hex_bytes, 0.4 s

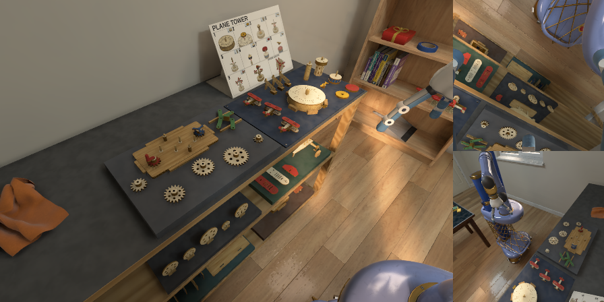R 400 323 379, 0 100 0, -67 0 -74, 142, tips 0 -82 147, 71 41 147, -71 41 147. Base. Camera 606, 0 71 71, 100 0 0

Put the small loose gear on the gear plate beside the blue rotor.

800800800800800800000800800800800800800800800800AF580080A
